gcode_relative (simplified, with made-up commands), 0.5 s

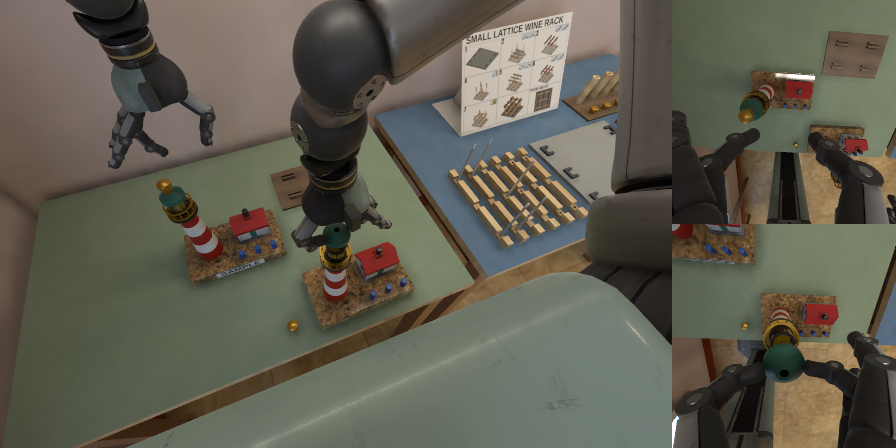R 361 -120 1094, 1 -4 -100, 15 -99 4, 38, tips 0 -29 130, 23 77 145, 0 27 131, -23 84 143. L 585 76 1165, 0 1 -100, 0 -100 -1, 55, tips 0 37 145, 23 -102 129, 0 -36 147, -23 -103 129. Base. Head -21 57. Camera 121 -26 1530, 50 -19 -84, -36 -93 0

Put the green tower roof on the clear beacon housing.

T1 G91 G1 X2.8 Y0.7 Z-10.5 A-0.1 B-0.2 C0.0 S23.6
T2 G91 G1 X0.3 Y0.3 Z-0.2 A0.0 B0.0 C0.0 S56.0
